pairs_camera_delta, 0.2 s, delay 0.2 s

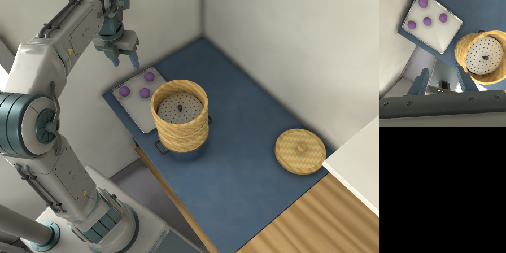R -187 -186 888, 10 43 90, 96 18 -19, 54. Camera 1042, -5 -51 -86

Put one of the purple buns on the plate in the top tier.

position x=+5 y=+17 z=+46 rotation rx=-4.2 ry=-0.6 rz=+2.2
